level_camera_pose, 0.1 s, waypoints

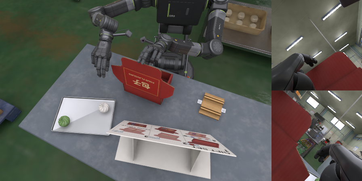R -179 660 507, -13 84 -53, -12 -55 -83, 62, tips 15 8 124, 24 86 126, 6 85 125, -10 40 66, -21 39 59. L 2 599 480, -42 26 -87, 11 97 24, 96, tips 15 10 124, 24 -104 125, 6 -104 125, -10 -40 66, -22 -39 59. Base. Camera 857, -4 85 52, 100 5 0
R455665377487584447488445417062t500500500i500500500m500500500r500500500l500500500 L500650370458526413511597524096t500500500i500500500m500500500r500500500l500500500 B500500500

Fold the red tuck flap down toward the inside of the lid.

R455665377487584448488446416062i500499499 L500653369457526413512597523096
